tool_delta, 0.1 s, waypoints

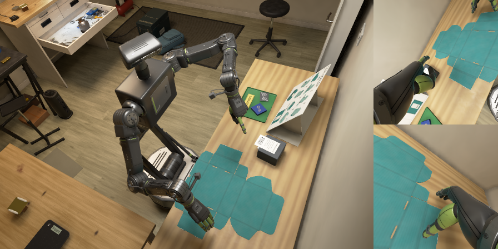R -58 1191 382, -5 100 5, 77 7 -64, 96, tips 15 -12 123, 21 106 124, 4 106 125, -13 107 122, -28 104 102. L 131 1034 805, -6 99 15, -51 -16 85, 0, tips 28 -83 88, 27 -144 96, 5 -40 64, -9 -38 58, -21 -38 54. Base. Camera 2138, -8 79 60, 99 11 0

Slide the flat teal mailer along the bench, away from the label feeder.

R500500500499500499500 L498475567495498519500t501500500m500500500r500500500l500500500 B500500500
